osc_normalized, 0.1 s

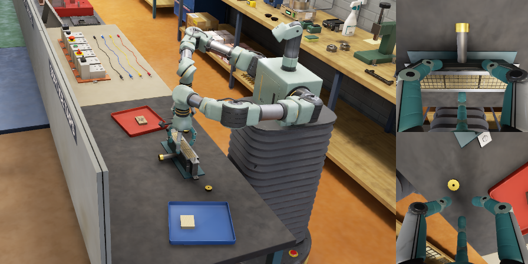R 409 -236 70, 0 0 -100, 53 -85 0, 45, tips 0 -31 146, 26 15 146, -26 15 147. L 511 8 76, 1 0 -100, 55 -84 0, 86, tips 0 51 146, 44 -25 146, -45 -26 147. Base. Camera 1085 1528 1109, -34 -79 -51, -93 35 7

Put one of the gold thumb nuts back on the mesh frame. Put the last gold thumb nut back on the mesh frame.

[-0.001, 0.025, -0.017, 0.001, 0.001, 0.049, 0.35, 0.000, 0.000, 0.000, 0.000, 0.000, 0.000, 0.000, 0.000, 0.000, -0.001, 0.009, 0.061, 0.001, 0.001, 0.007, -0.19, 0.000, -0.019, 0.000, -0.011, 0.005, 0.000, 0.008, 0.006, 0.000, 0.000, 0.000, 0.000]
